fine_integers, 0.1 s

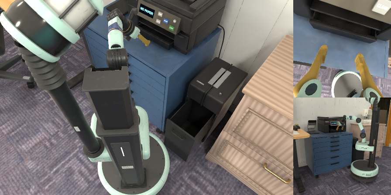R 429 -76 734, 41 -41 -81, -71 -71 0, 80. Camera -398 -83 1388, 58 -1 -81, -5 -100 -2
42870,-7647,73368,25728,-10623,8296,7981

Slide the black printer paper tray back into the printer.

42180,-6929,73641,25820,-10695,8140,9806
